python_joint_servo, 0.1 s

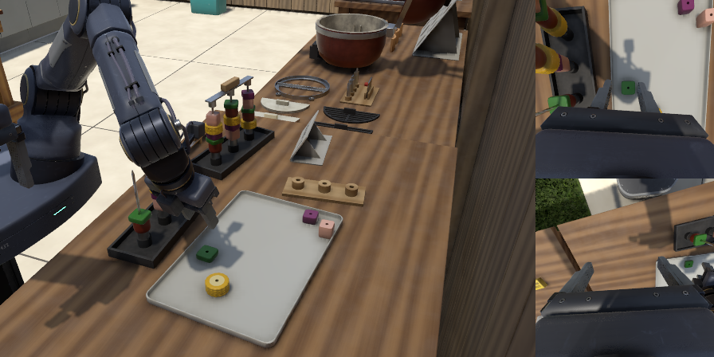R joints -10 11 7 90 -21 85 20, 422 -201 252, 0 0 -100, 0 100 0, 110. L joints -25 57 1 65 -41 84 -52, 556 75 91, 1 42 -91, 100 -4 -1, 43. Torso joints 458. Base. Camera 1011 -494 627, -41 74 -54, 88 48 0
right.servo_j([-0.171, 0.200, 0.120, 1.570, -0.361, 1.482, 0.342])
right.gripper.move(0.110)
left.servo_j([-0.445, 0.987, 0.026, 1.131, -0.715, 1.467, -0.907])
left.gripper.move(0.043)
torso.move(0.458)
base.move(0.000, 0.000, 0.000)

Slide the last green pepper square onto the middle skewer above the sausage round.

right.servo_j([-0.170, 0.199, 0.120, 1.571, -0.360, 1.482, 0.341])
left.servo_j([-0.435, 1.076, 0.004, 1.038, -0.686, 1.487, -0.827])
